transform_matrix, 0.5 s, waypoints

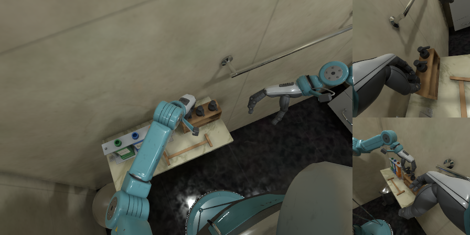R 344 -235 191, -34 55 -77, 85 52 0, 66, tips 15 6 124, 21 87 125, 4 88 125. L 496 -27 123, 0 0 -100, -66 75 0, 27, tips 16 -26 124, 21 -67 125, 4 -69 126. Base. Camera 192 111 859, 39 -11 -92, -44 -90 -7
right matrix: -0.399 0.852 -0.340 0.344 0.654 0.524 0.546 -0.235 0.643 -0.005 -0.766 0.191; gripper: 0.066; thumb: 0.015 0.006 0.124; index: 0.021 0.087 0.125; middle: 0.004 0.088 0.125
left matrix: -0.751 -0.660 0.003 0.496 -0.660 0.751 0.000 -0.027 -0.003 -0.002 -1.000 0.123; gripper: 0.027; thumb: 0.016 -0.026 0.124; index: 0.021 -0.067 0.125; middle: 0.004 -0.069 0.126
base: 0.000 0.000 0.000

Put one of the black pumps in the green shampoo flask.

left matrix: -0.751 -0.660 0.002 0.496 -0.660 0.751 0.001 0.001 -0.002 -0.001 -1.000 0.227; gripper: 0.012; thumb: 0.016 -0.036 0.122; index: 0.020 -0.060 0.124; middle: 0.005 -0.063 0.124
